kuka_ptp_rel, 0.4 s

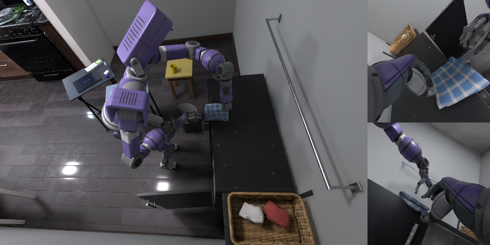R joints 12 28 -52 114 -118 -54 116, 367 -38 810, 93 15 -34, 34 5 94, 50, tips 15 14 124, 21 79 126, 4 80 126, -12 80 122. L joints 102 28 -73 88 -91 67 141, 537 0 873, 10 6 -99, 2 100 6, 28, tips 15 -25 124, 21 -68 125, 4 -68 125, -13 -69 122. Torso joints 369. Base. Camera 439 -645 1750, -15 52 -84, 99 4 -15

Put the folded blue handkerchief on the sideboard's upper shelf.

R: PTP_REL {A1 0.66, A2 -6.62, A3 0.08, A4 -3.14, A5 0.14, A6 -0.86, A7 -4.34}
R: GRIP(50.2)
L: PTP_REL {A1 -4.26, A2 1.98, A3 0.24, A4 1.59, A5 0.19, A6 -3.52, A7 -0.80}
L: GRIP(28.5)
